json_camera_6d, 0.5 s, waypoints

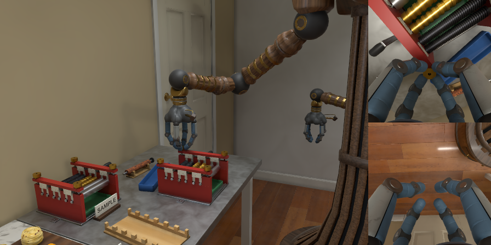R 820 106 1958, 4 97 24, -96 10 -25, 31, tips 0 -25 178, 26 0 179, 0 26 178, -26 0 179. L -11 99 1325, 4 97 23, -29 23 -93, 20, tips 0 20 178, 20 1 179, 0 -20 179, -20 0 178. Base. Camera 1309, -3 -97 -23
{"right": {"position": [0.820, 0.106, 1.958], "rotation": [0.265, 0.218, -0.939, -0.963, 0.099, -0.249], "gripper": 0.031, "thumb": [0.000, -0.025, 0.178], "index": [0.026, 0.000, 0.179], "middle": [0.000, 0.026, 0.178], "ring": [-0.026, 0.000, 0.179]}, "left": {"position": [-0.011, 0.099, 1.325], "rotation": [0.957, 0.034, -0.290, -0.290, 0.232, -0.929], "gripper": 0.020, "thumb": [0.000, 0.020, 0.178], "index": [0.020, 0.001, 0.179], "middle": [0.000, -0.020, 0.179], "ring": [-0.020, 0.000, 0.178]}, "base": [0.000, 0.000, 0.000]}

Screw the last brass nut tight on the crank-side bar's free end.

{"right": {"position": [0.820, 0.106, 1.959], "rotation": [0.265, 0.218, -0.939, -0.963, 0.099, -0.249], "gripper": 0.031, "thumb": [0.000, -0.026, 0.178], "index": [0.027, 0.000, 0.179], "middle": [0.000, 0.025, 0.178], "ring": [-0.026, 0.000, 0.179]}, "left": {"position": [-0.012, 0.097, 1.325], "rotation": [0.992, -0.007, -0.123, -0.118, 0.237, -0.964], "gripper": 0.007, "thumb": [0.000, 0.021, 0.178], "index": [0.021, 0.001, 0.179], "middle": [0.000, -0.021, 0.179], "ring": [-0.021, 0.000, 0.178]}, "base": [0.000, 0.000, 0.000]}
